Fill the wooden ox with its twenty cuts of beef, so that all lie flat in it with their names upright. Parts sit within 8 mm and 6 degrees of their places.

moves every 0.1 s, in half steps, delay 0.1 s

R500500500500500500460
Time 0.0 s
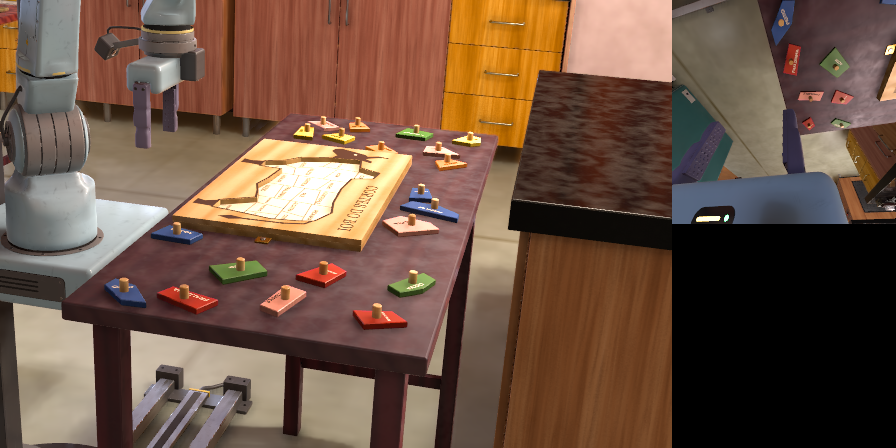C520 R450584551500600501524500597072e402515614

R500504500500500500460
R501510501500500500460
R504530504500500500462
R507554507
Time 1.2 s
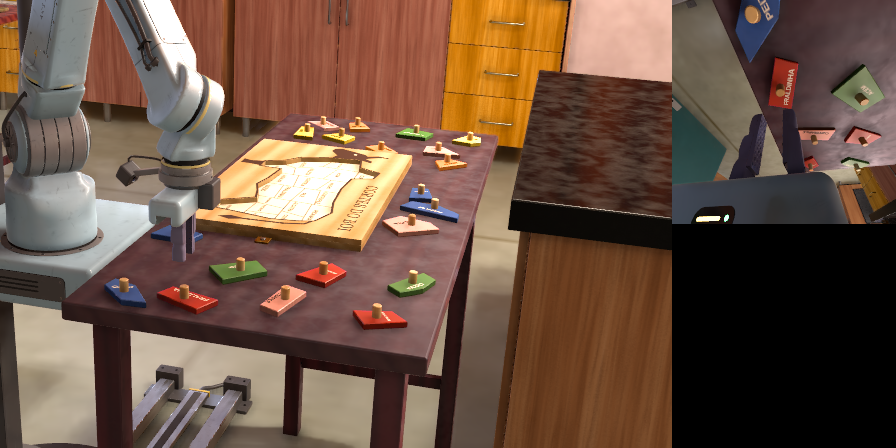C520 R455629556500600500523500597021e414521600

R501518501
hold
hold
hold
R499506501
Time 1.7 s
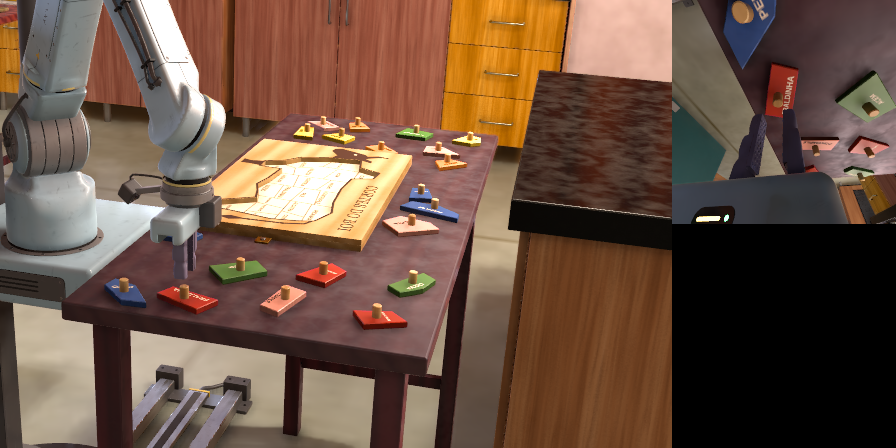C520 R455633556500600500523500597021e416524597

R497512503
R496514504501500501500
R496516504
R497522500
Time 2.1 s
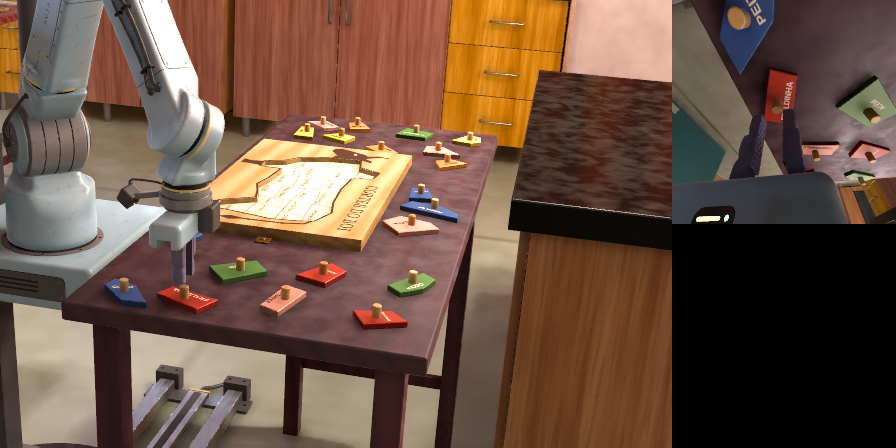C520 R454636556499600500523500597021e417524596

R499526499
R500522497500502500500
R500516497
hold
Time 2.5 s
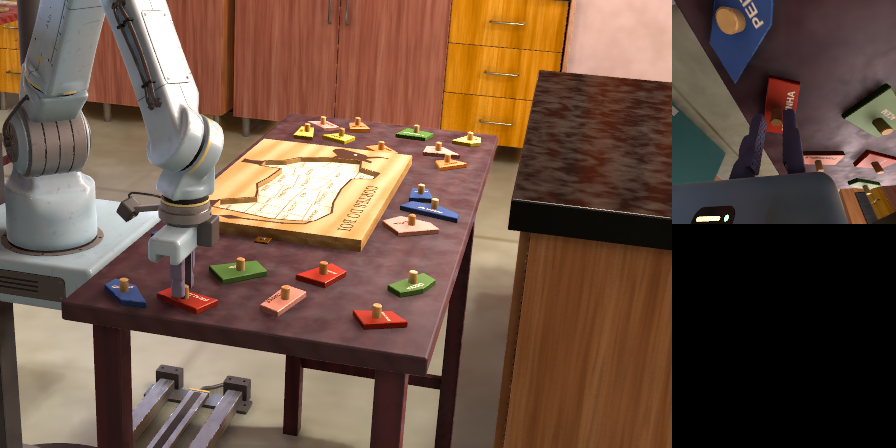C520 R454640556499600500524500597021e419526593

R499502499
R499500499500500500489
hold
R500500500
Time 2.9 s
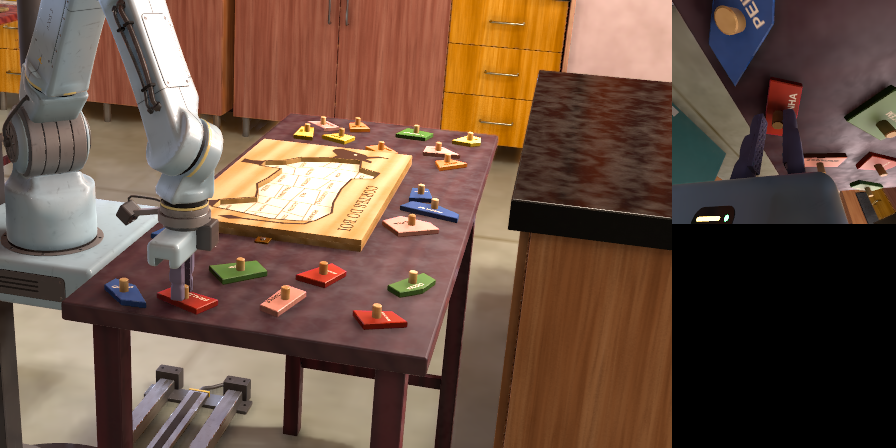C520 R454641556499600500524500597016e419527593

hold
R500500500500500500497
hold
hold
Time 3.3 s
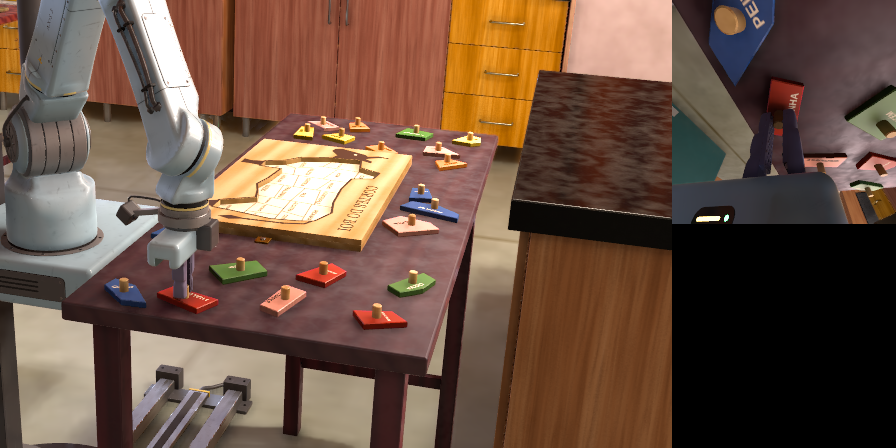C520 R454641556499600501524500597011e419527592

R500484500
R499466501
R501448504500498500500
R503440511500494500500
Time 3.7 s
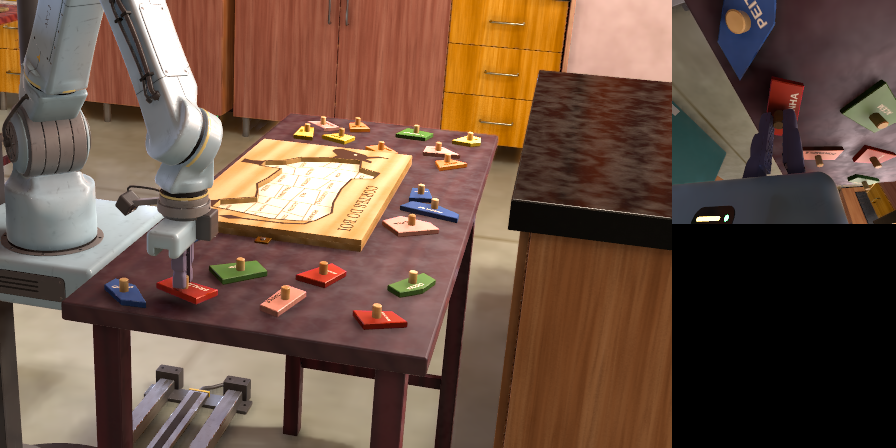C520 R454636556499600501524500597011e418525594

R511444535500482500500
R517454563500468500500
R524472590500456500500
R529484611500446500500
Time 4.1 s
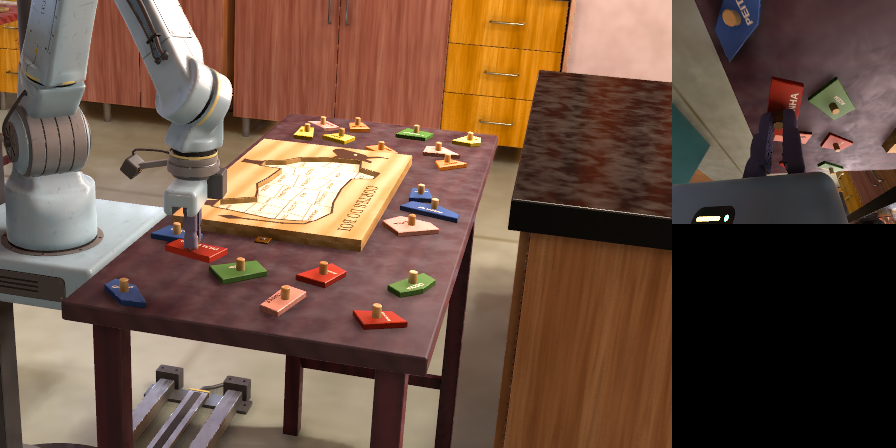C520 R457625566499600500507500600011e413520604

R533490621500442500500
R535492625500440500500
R533494621500442500500
R533496621500442500500
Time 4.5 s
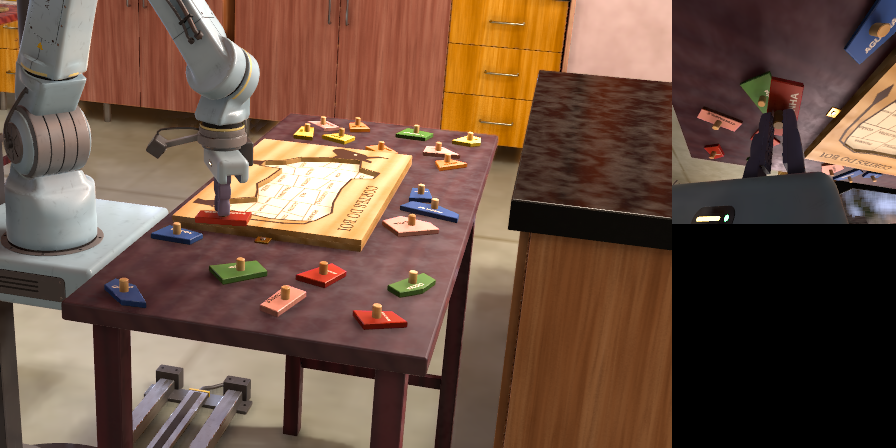C520 R464623592499600500464500593011e411516616

R533498624501442501500
R532500623503442500500
R533500621501440499500
R533502624501440499500
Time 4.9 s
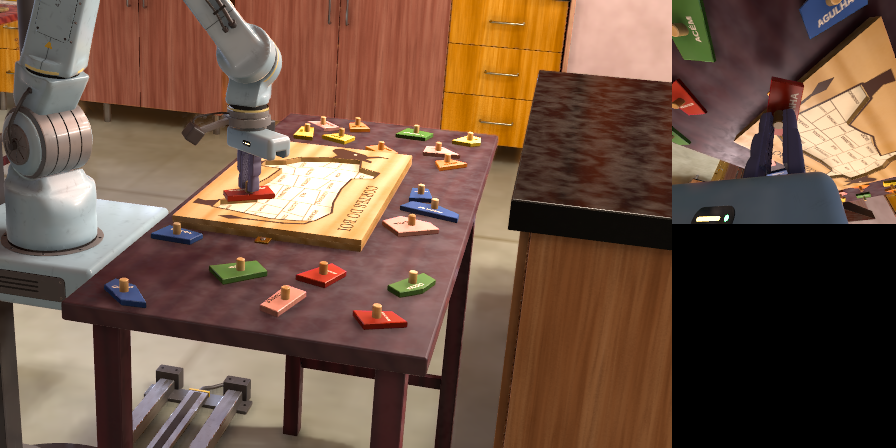C520 R471623618499600500427500569011e413515623

R533504624500442500500e537510508
R533506624500442500500
R532506620503442500500
R533508621503442500500
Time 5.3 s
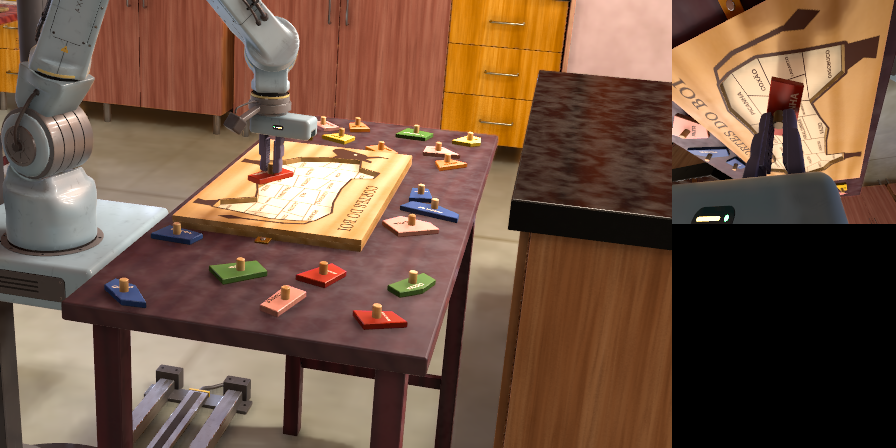C520 R478624644499600499405500530011e420517626

R530516607500448500500
R524522590500458500500
R517528558501472499500
R509532531501486499500
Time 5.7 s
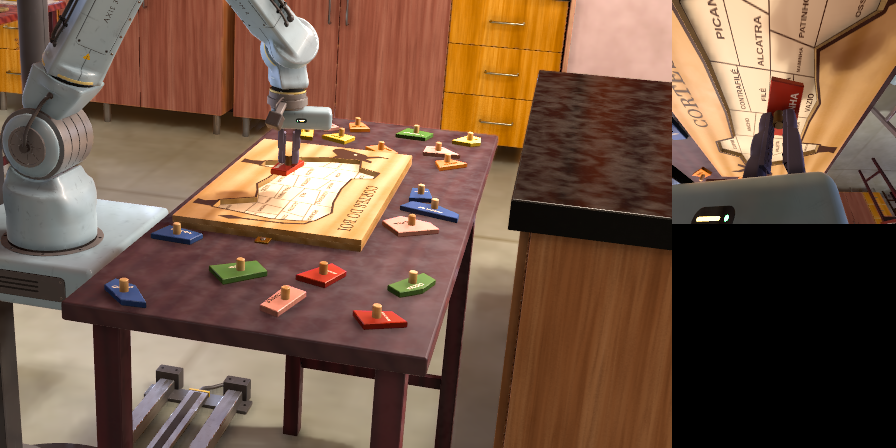C520 R484628666499600499400499494011e434522630

R504528510
R501520501500500500500
R499510499
hold
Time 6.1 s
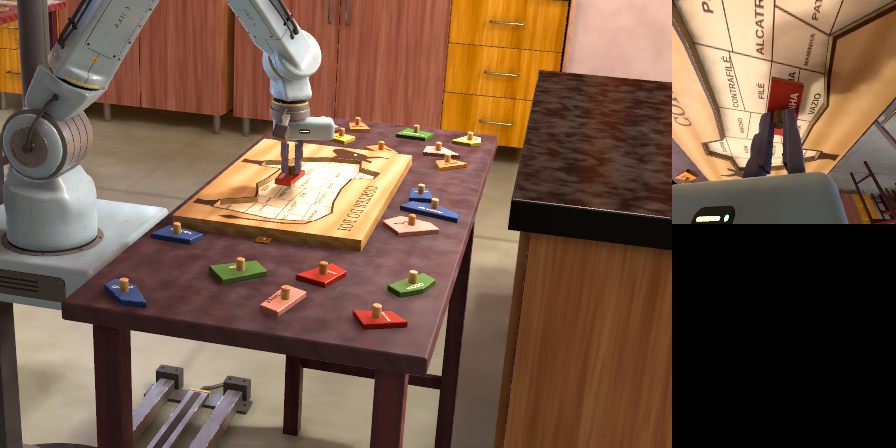C520 R485633668499600499400499490011e440525631

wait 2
R501502499
R501506496
R501508493501500501500
R501510493
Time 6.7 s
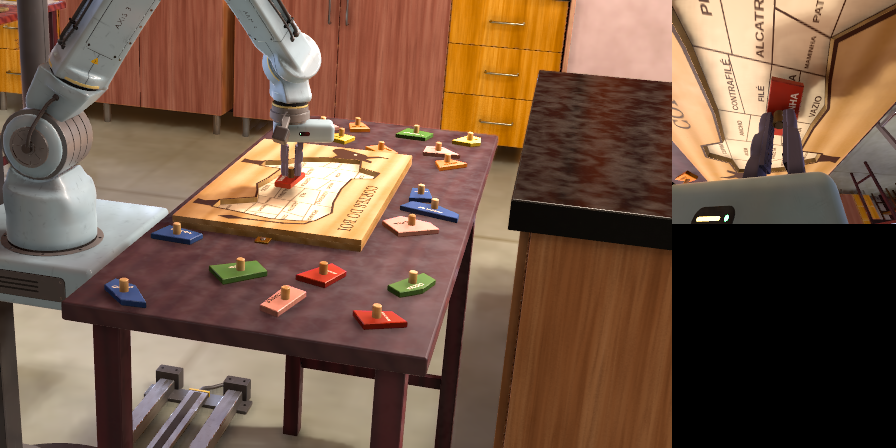C520 R485634668499600499400499491011e440525631

R501510496
R500510500
R500510500
R500512500
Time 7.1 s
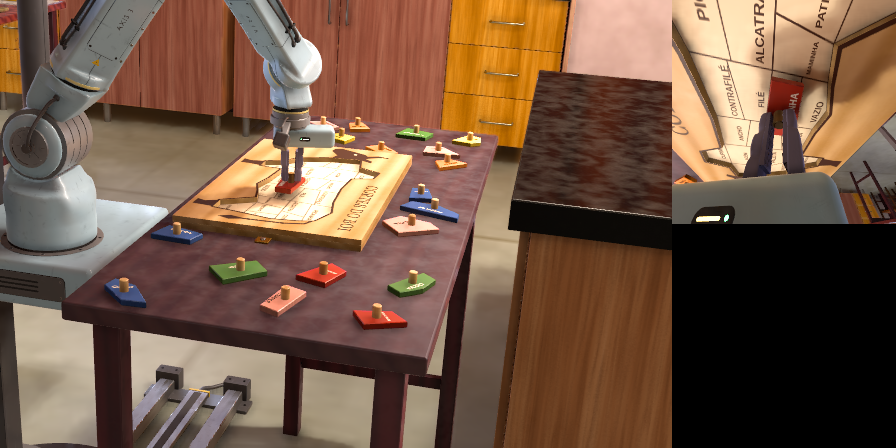C520 R485636667499600500400499491011e442526630

R499512499
R497510500
R499506501
hold
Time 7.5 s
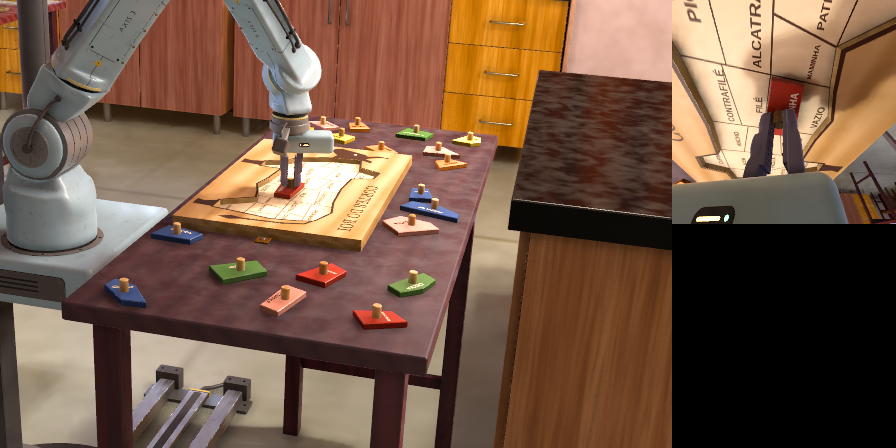C520 R484639667499600500400499491011e443527631

hold
R501500499500500500509
hold
hold
hold
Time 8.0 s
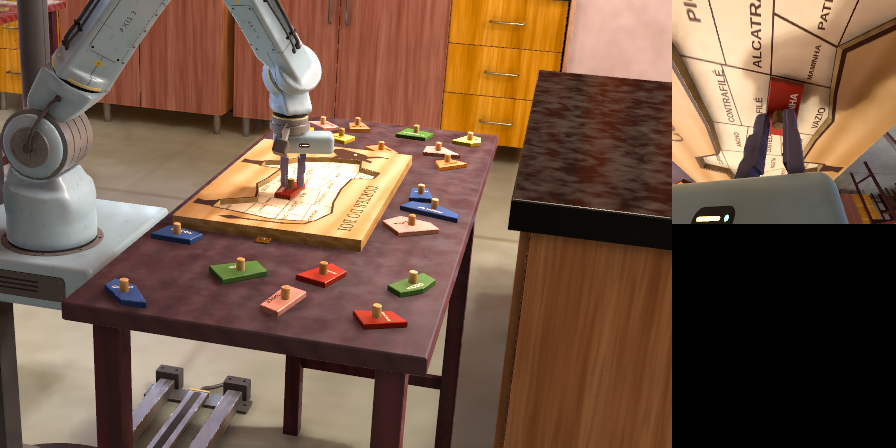C520 R485639667499600500400499491020e444527631

R499498501
R497488500
R496476499
R506464497500498500500
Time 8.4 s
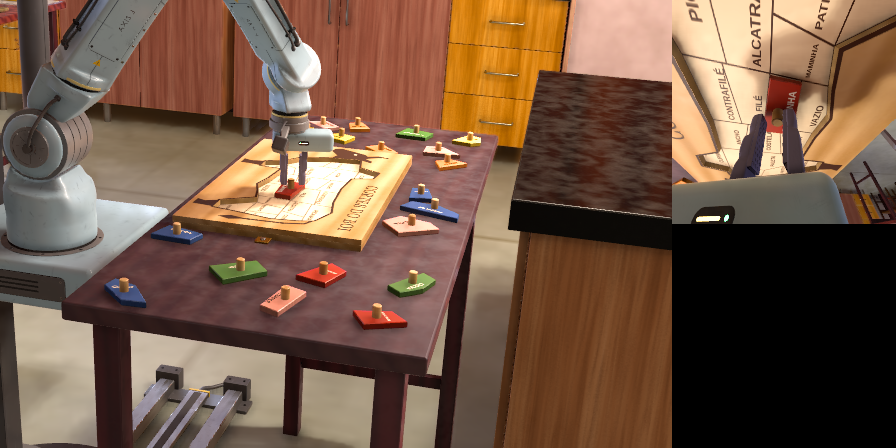C520 R484637667499600500400499491020e443527631

R527458495
R559458490500496500500
R589464486500492500500
R613478481500490500500
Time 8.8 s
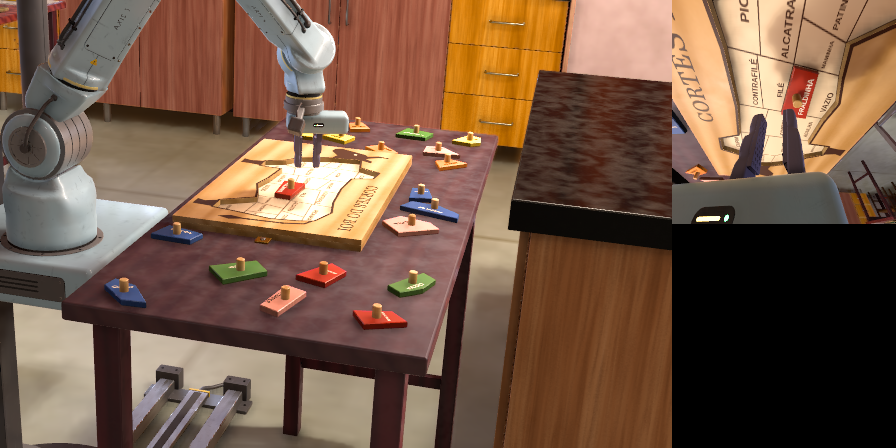C520 R493628666499600500401499488020e441526629

R624490478500490500500
R630496478499488499500
R630504478499488499500
R630516478499490499500
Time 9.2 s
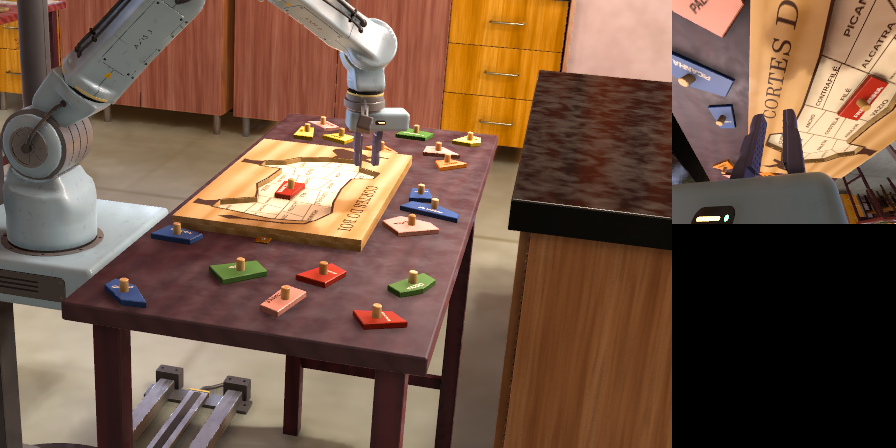C520 R520626661499600499402499479020e454536626

R624530478500490500500
R602538484500492500500
R575538489500494497500
R541530495500496497500
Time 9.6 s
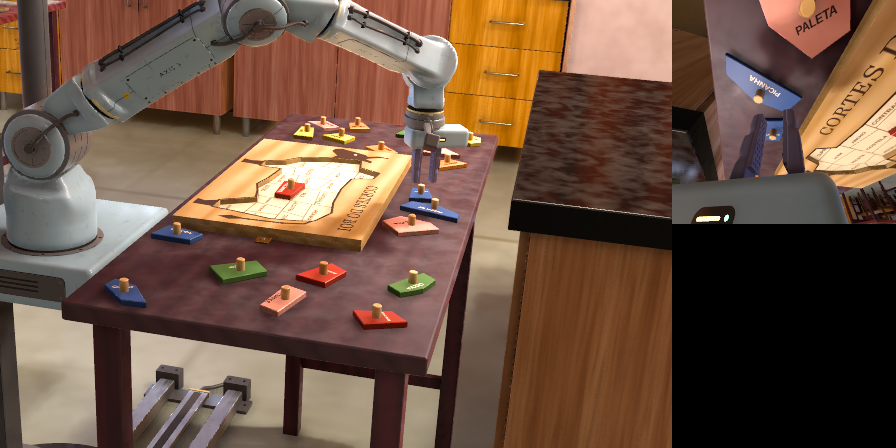C520 R544632657499600499404498473020e471554628

R516518498
R506510500
hold
hold
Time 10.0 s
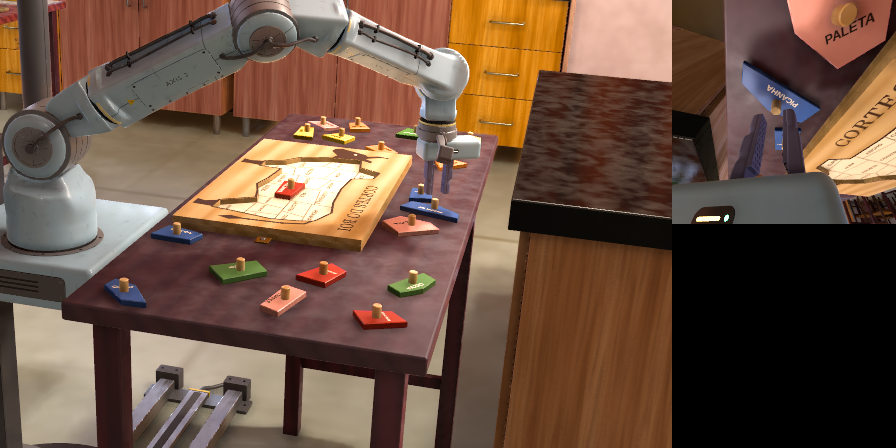C520 R548636657499600499404499472020e475560629

R499506501
R499512501499498501500
R501520501
R501524501
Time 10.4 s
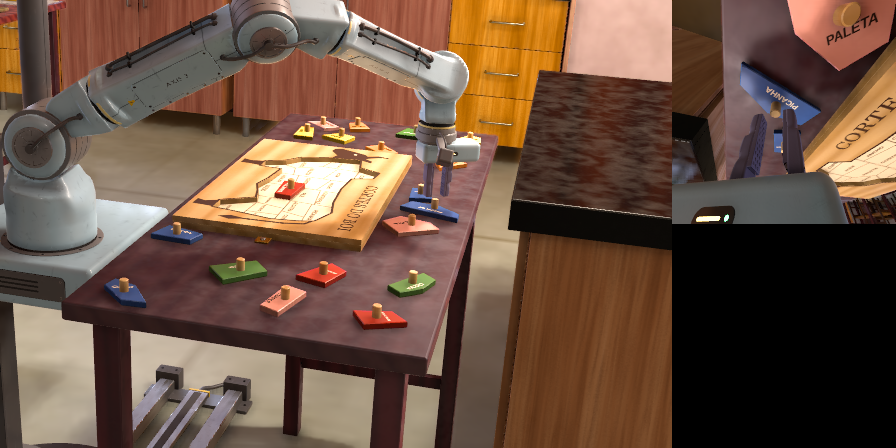C520 R548637657499600498404499471020e475561629

R503522500
R504514501
hold
hold
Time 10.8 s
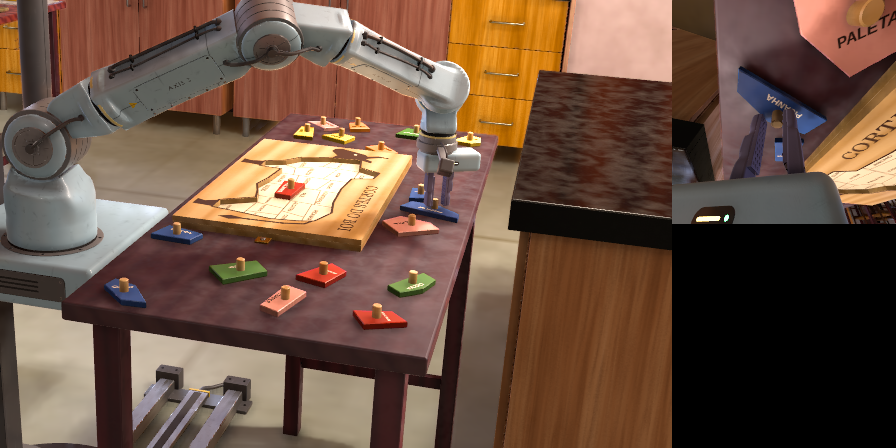C520 R548641657499600498404498471020e477563630

R500500500500500500489
hold
hold
hold
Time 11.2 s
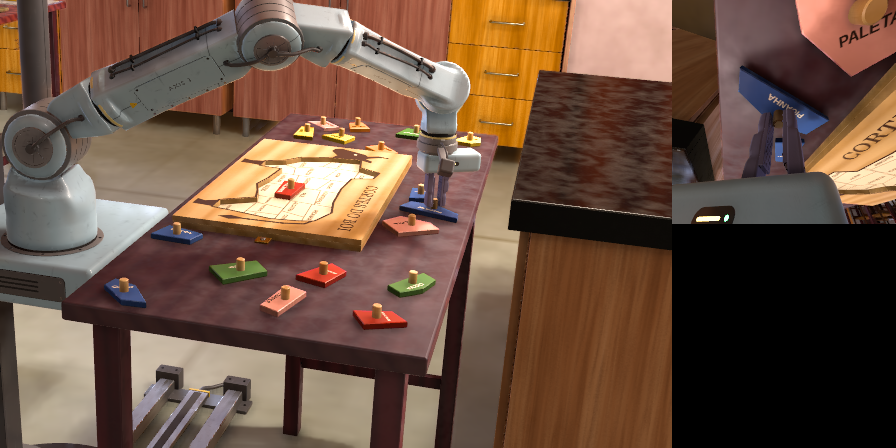C520 R548641657499600498404498471012e477564630

hold
R500500500500500500497
hold
hold
R499484499
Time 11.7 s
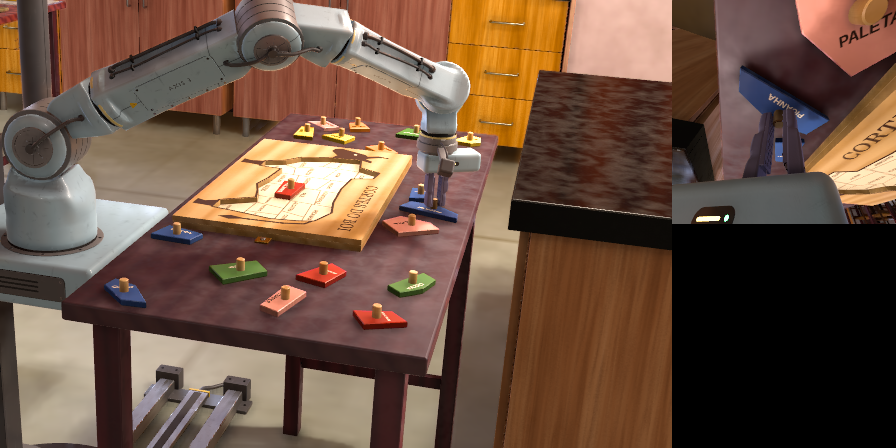C520 R548641657499600498404498471011e477564630

R499466499
R496446499500502497500
R491438497500508500500e480470495
R470440491500522500500
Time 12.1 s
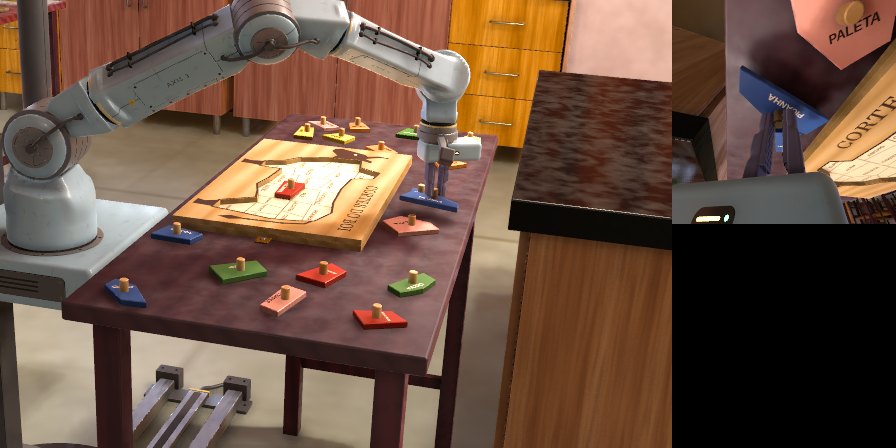C520 R548635657500600498404499472011e475560630

R449450481500536500500
R423466473500552500500
R409482470501564501500
R400492468500570500500
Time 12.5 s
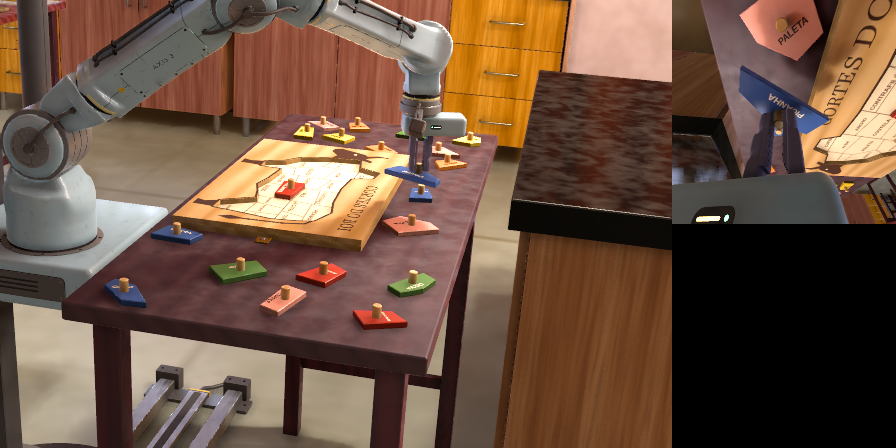C520 R537624653500600498400500498011e465547626

R398496465500574500500
R399504466501572501500
R402510466500570503500
R410518469499564501500
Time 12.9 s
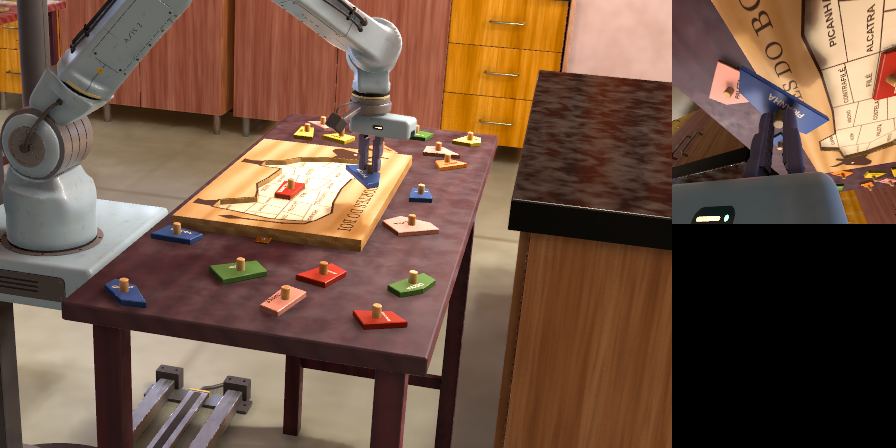C520 R516623646499600499413500549011e449532624

R426526476500554500500
R452532484500536500500
R476532491499518501500
R491528497
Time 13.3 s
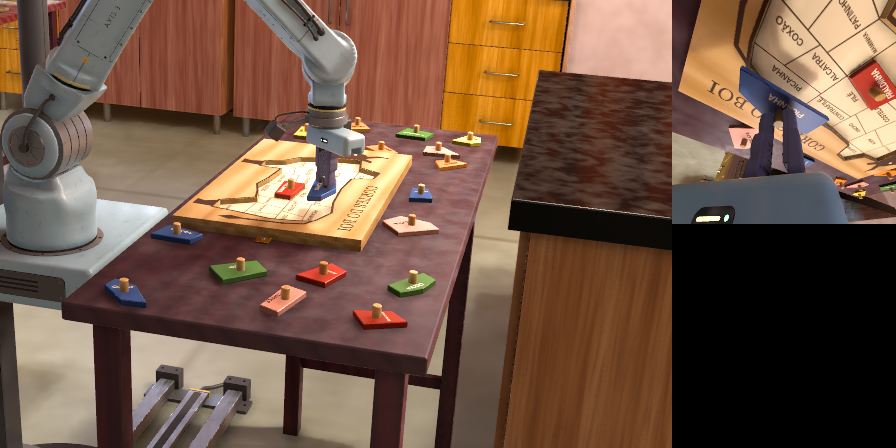C520 R499629640499600499439500579011e439525625

R497522500
R500510500
hold
hold
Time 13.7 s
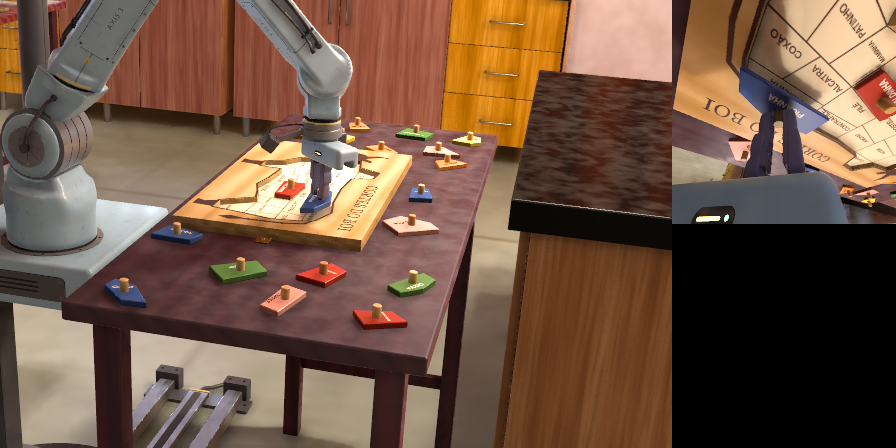C520 R498633640499600499441500581011e441527625

hold
R499504501501500499500
R497508503
R497510503
R497512503
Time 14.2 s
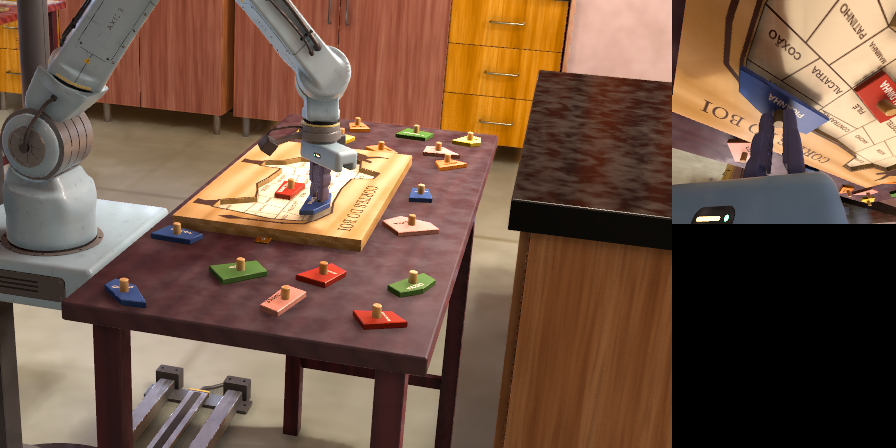C520 R498634640499600499441500581011e441527625

R499512501
R501510499
R501510499
R503510497
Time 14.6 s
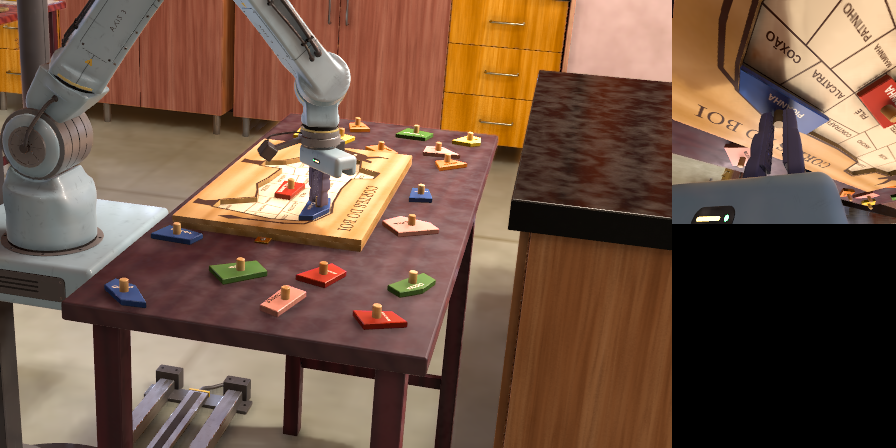C520 R498637640499600499441500581011e443528625

R503510497
hold
R500502500
hold
hold
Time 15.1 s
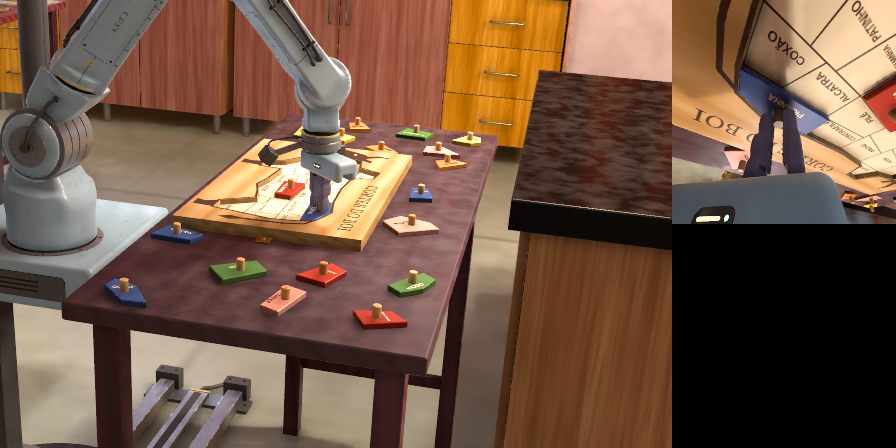C520 R498638640499600499441500581011e444529625

R500500500501502499509
hold
R500500500500500500500
hold
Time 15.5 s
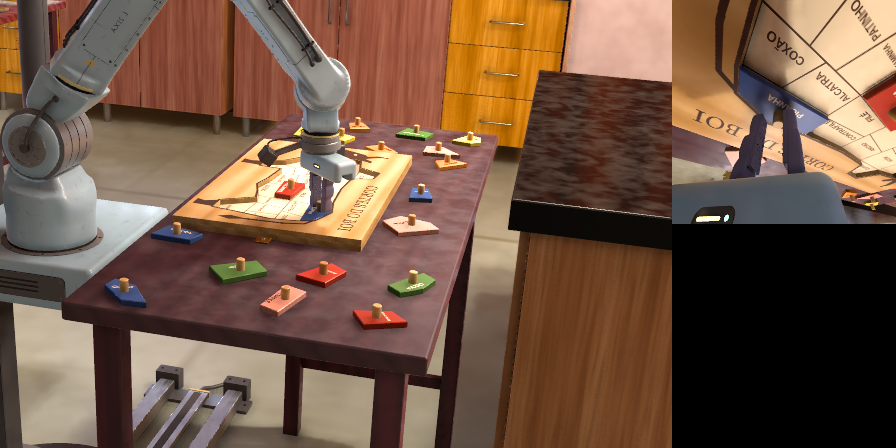C520 R498638640500600500442500581020e444528624

R499496501
R497486503
R497474500
R497462492
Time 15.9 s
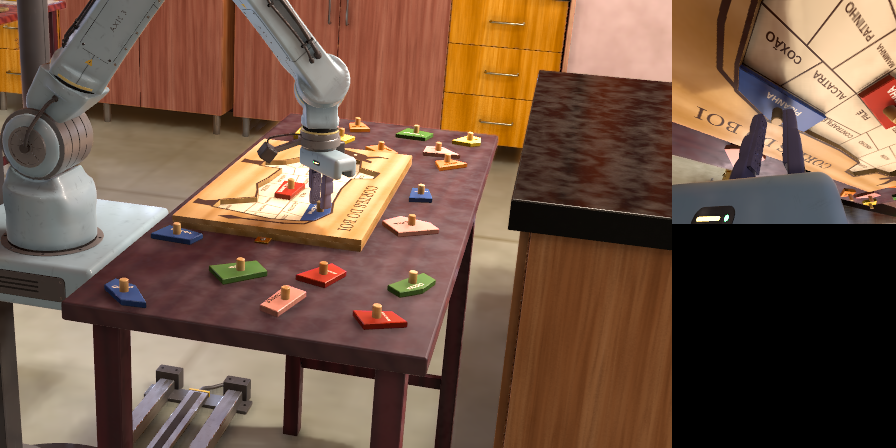C520 R498636640499600500441500581020e443528625

R495458470500498500500
R492462442500496500500
R489472414501494501500
R487480396500492500500
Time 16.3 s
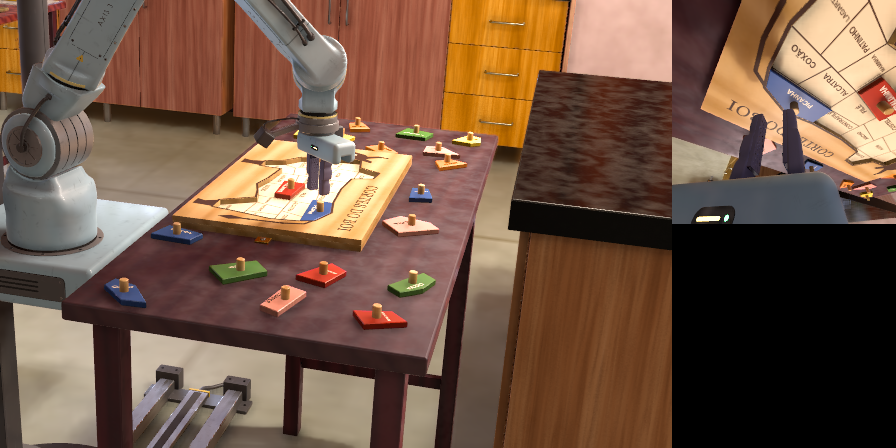C520 R496628631500600500440500580020e436524622

R484488387499492501500
R484494384499494501500
R484496381500494500500
R484500384500492500500
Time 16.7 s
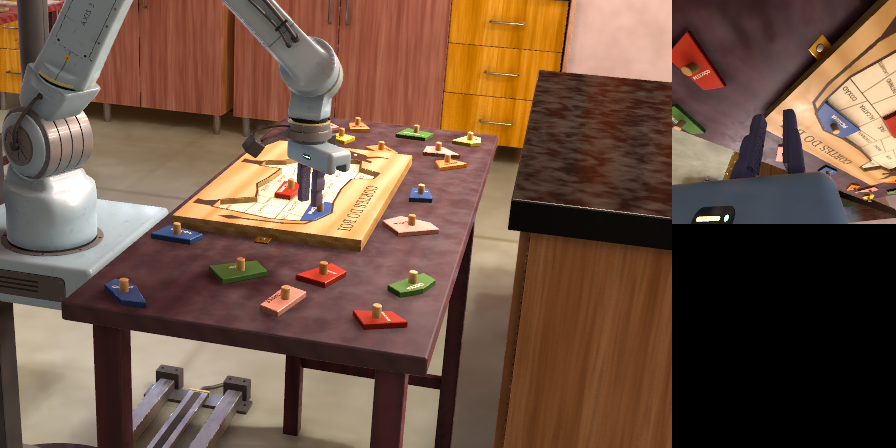C520 R493626607499600500436499577020e431523613

R484502384500492500500
R485506383500492500500
R482510383499494501500e492520439
R484520384499494501500
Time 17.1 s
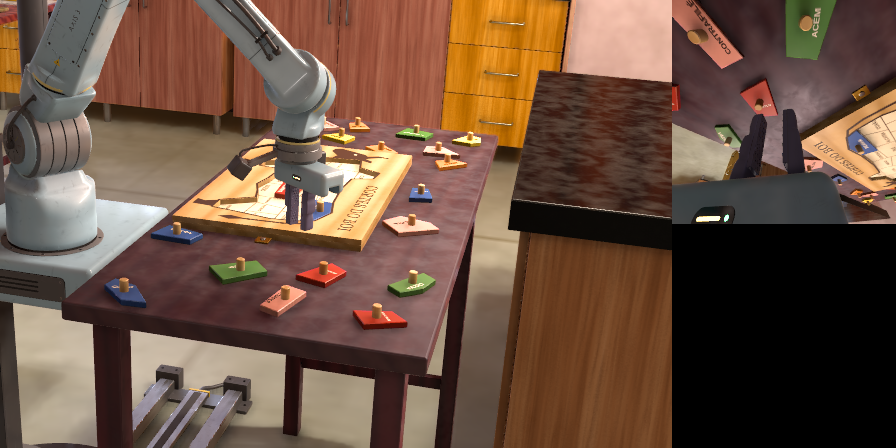C520 R489626582499600500431499572020e428526602

R485528394499494499500
R489534414499494499500
R492532439
R497526469500498500500
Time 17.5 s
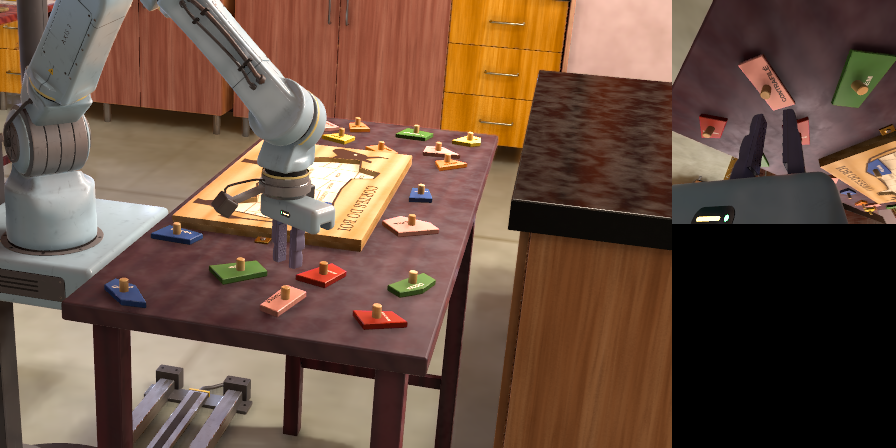C520 R486633561499600500428499569020e428532589

R498516490
hold
hold
hold
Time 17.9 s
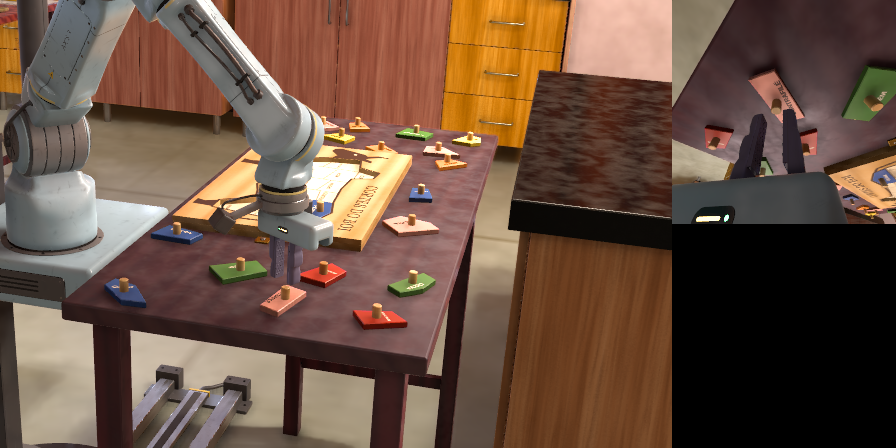C520 R486635558499600500428499569020e429534586

R500506500
R500514500
R500520500
R501524499
R503520497
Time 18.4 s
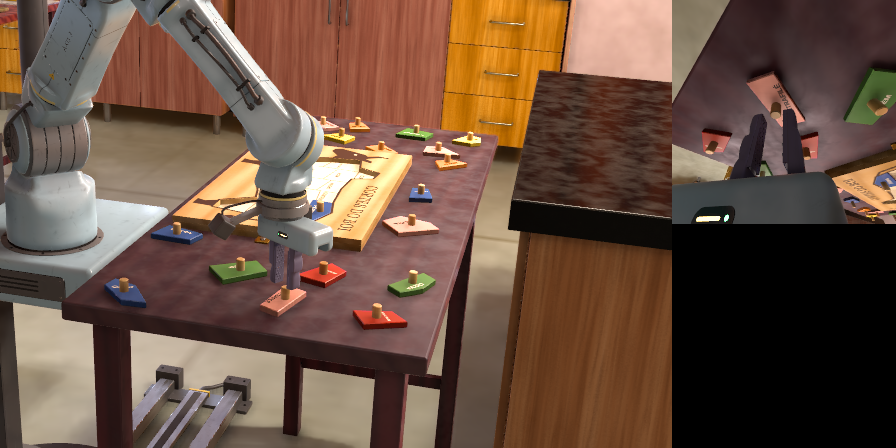C520 R486638558499600500428499569020e430535585

R503514497
R501508499
hold
hold
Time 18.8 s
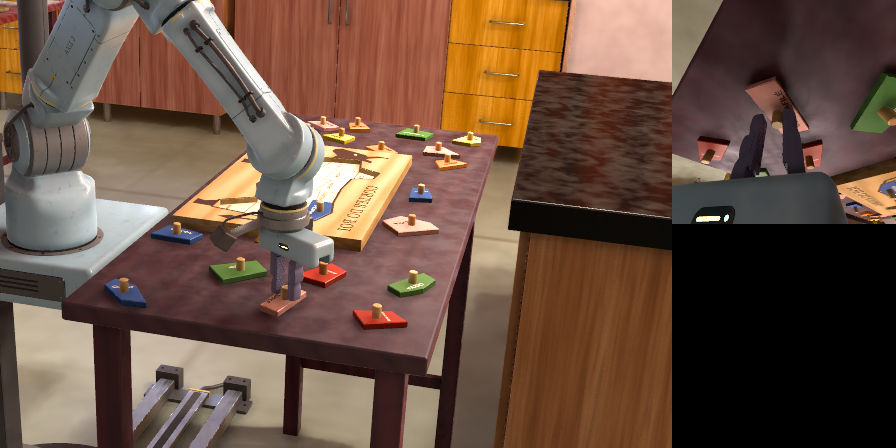C520 R487641558499600500428499569020e431537584

R500500500499500501489
hold
hold
hold
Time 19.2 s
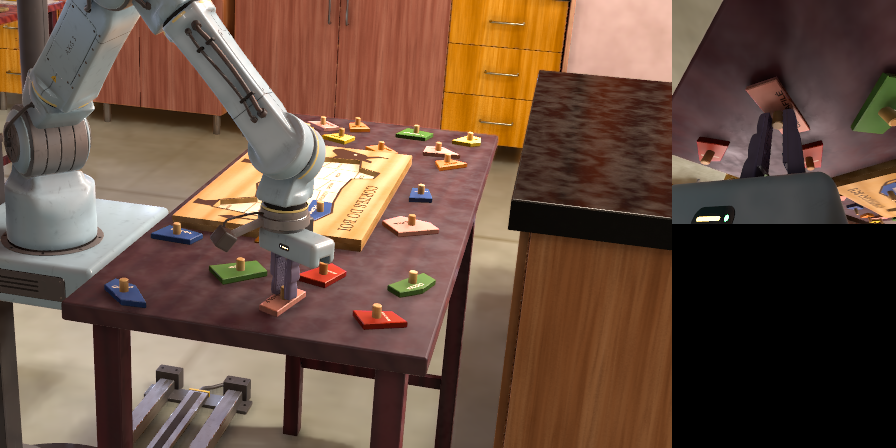C520 R487641558498600499428499569012e431537584

hold
R500500500500500500497
hold
hold
